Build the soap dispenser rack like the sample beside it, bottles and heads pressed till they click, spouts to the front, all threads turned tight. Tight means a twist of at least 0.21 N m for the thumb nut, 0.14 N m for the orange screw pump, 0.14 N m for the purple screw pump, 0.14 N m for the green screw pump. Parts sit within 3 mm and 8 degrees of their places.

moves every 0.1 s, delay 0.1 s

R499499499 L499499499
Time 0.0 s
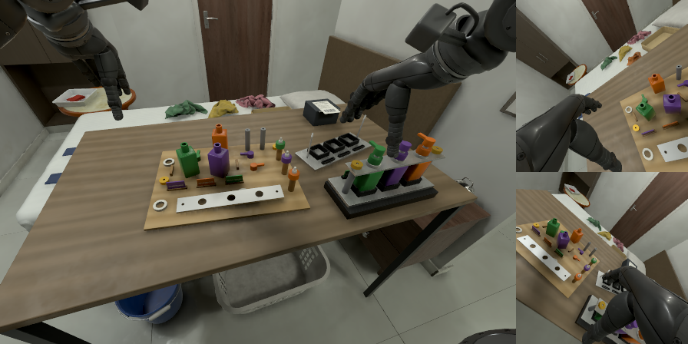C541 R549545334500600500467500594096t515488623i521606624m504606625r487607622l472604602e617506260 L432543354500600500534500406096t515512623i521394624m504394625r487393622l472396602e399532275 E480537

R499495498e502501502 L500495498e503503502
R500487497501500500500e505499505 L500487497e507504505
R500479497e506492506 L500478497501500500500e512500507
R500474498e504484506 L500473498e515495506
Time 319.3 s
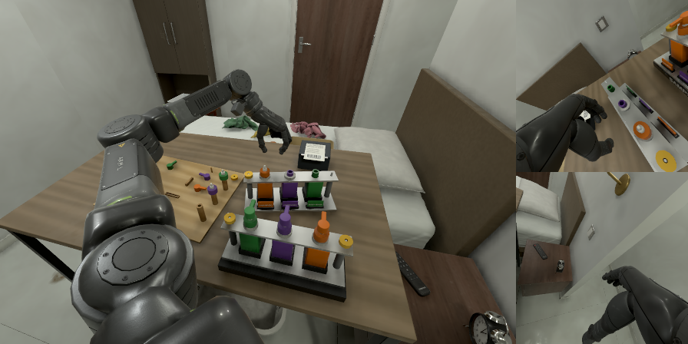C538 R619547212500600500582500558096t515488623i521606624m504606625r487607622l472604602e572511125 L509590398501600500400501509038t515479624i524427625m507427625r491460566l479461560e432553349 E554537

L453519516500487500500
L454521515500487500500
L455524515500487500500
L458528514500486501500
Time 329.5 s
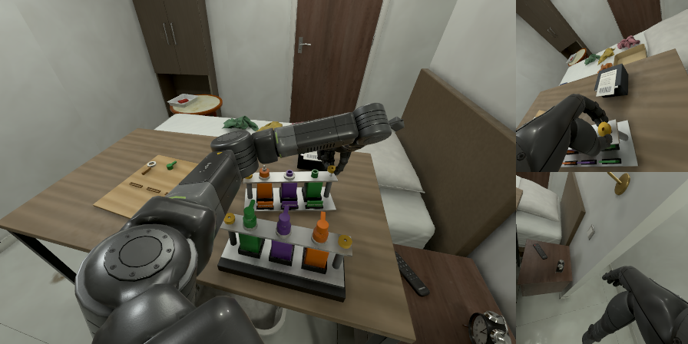C538 R619548212500600500582500558096t515488623i521606624m504606625r487607622l472604602e571511125 L554599383502600501530500405020t516472624i523437625m506436625r490457556l478458551e484566355 E554537

L500507500
L499507500
L499504500
L499501500
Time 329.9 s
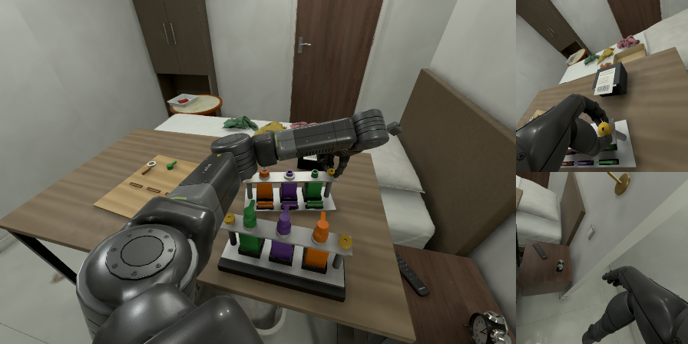C538 R619548212500600500582500558096t515488623i521606624m504606625r487607622l472604602e571511125 L554602383502600501530500405020t516471624i523437625m506436625r490457556l478458551e483567355 E554537

hold
Lt499492498
hold
Lt499490497i500504499m500507498e499495501
Lt499489497e498486503
Le497483503
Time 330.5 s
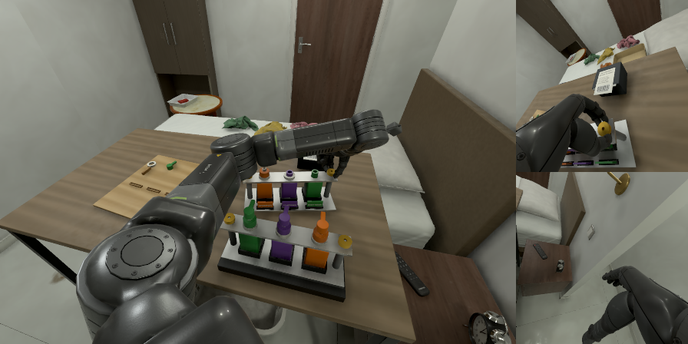C538 R619548212500600500582500558096t515488623i521606624m504606625r487607622l472604602e571511125 L554602383502600501530500405020t516471624i524437625m506436625r490457556l478458551e483567355 E554537

Lt498493498i499502499m500506498e497481503
Lt498492498i499503500e498479503
Lt498493498e498479502
Lt499491498e499483501
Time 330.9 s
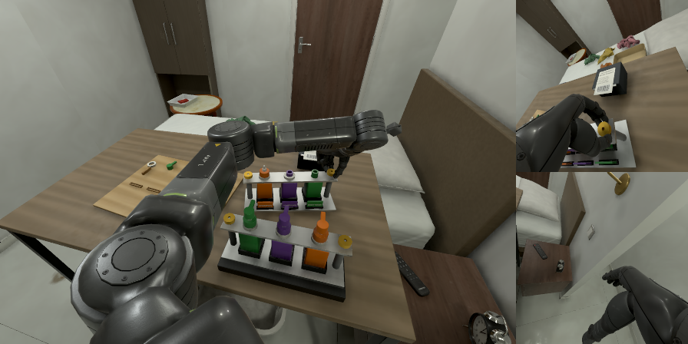C538 R619548212499600500582500558096t515488623i521606624m504606625r487607622l472604602e571511125 L554602383502600501530500405020t515471624i523437625m506436625r490457556l478458551e482559357 E554537

Lt499490498i500504499m500507498
Lt499489497
hold
Lm500507497
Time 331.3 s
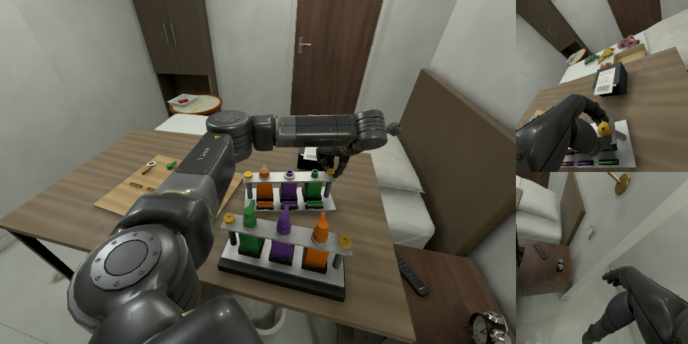C538 R619548212499600500582500558096t515488623i521606624m504606625r487607622l472604602e571511125 L554602383502600501530500405020t515471624i524437625m506436625r490457556l478458551e482555357 E554537

hold
hold
L499500500500502500500t498491498i499503499m500506498
L499499500500505501500
L499499500499507502500t498492498i499502499m500505498
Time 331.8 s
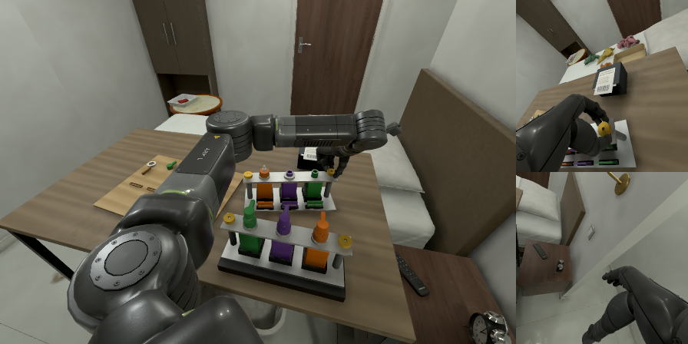C538 R619548212500600500582500558096t515488623i521606624m504606625r487607622l472604602e571511125 L554602383502600501529500404020t515471624i524437625m507436625r490457556l478458551e481555357 E554537

L499499500499508502500
L499499499500521501500t498492498
L499499499500538500500e466497503
L499499499500549500500t499493498r500500501
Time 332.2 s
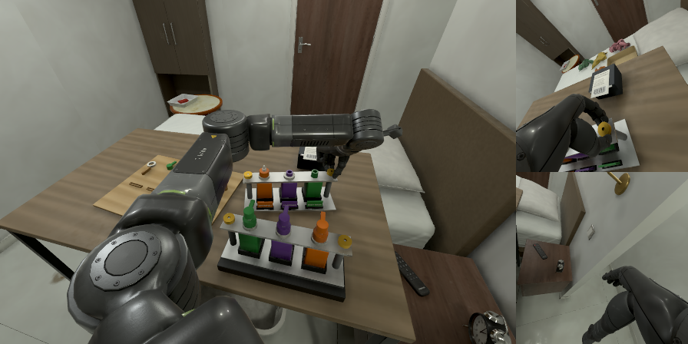C538 R619548212499600500582500558096t515488623i521606624m504606625r487607622l472604602e571511125 L554602383500600500514500401020t515471624i523437625m507436625r490457556l478458551e478554357 E554537

L499499499500553500500l501501501
L499499499500554499500
L499499499500553499500
L499499499500549499500
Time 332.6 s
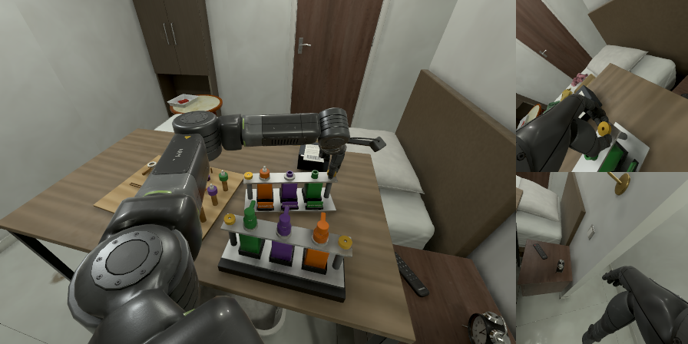C538 R619548213500600500582500558096t515488623i521606624m504606625r487607622l472604602e572512125 L555603383499600500445499416020t515471624i524436625m507435625r490458557l478459552e462555358 E554537

L499499500500546499500e485500498
L499499500500544499500t499494499
L499499500500543500500
L499499500500544500500
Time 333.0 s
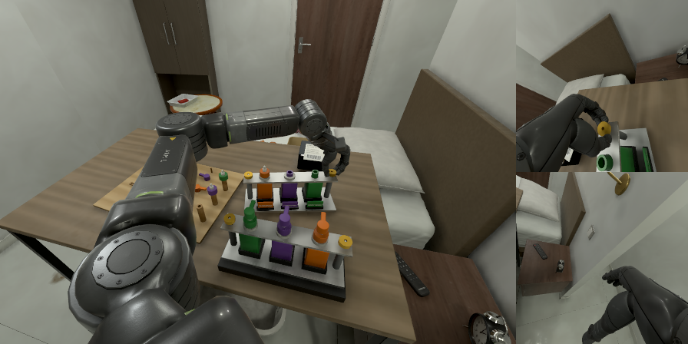C538 R619548213500600500582500558096t515488623i521606624m504606625r487607622l472604602e571511125 L554603383500600500406500467021t515471624i524436625m507435625r490458557l478459552e456555357 E554537

L499499500499545500500
L499499500499548500500
L499499500499551500500e544503501
L499499500500553499500
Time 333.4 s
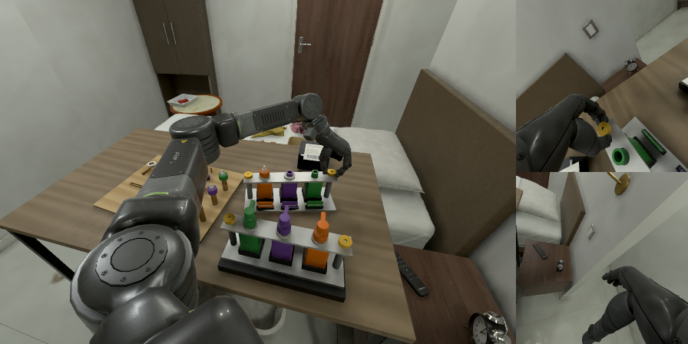C538 R619548213500600500582500558096t515488623i521606624m504606625r487607622l472604602e571511125 L554603383499600500405499530021t515471624i523436625m507435625r490458557l478459552e464558358 E554537

Lt500497499i500501500m500503499
L500499500500492500500t501500500i500499500m500501500
L500499501501460501500t500500499m500498500
L498499500501449500500t500501500i500498500m500498500e451494501
